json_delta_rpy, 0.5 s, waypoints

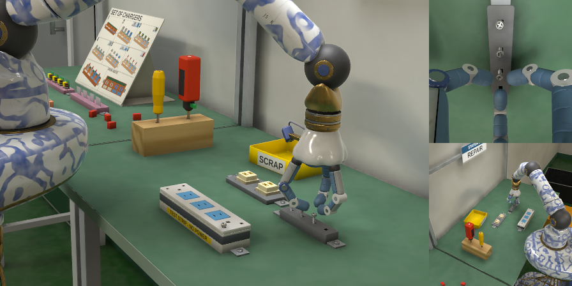R 289 -509 43, 0 1 -100, 58 -82 -1, 20, tips 0 -18 133, 16 8 133, -15 9 133. Base. Camera -674 -937 467, 80 53 -28, 56 -83 3

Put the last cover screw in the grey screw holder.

{"arm": {"position": {"x": -153.1, "y": 86.9, "z": 14.0}, "rotation": {"roll": 0.1, "pitch": 0.0, "yaw": 0.0}, "thumb": {"thumb_x": 0.0, "thumb_y": 0.1, "thumb_z": 0.0}, "index": {"index_x": 0.1, "index_y": 0.2, "index_z": -0.1}, "middle": {"middle_x": 0.0, "middle_y": -0.6, "middle_z": 0.0}}}
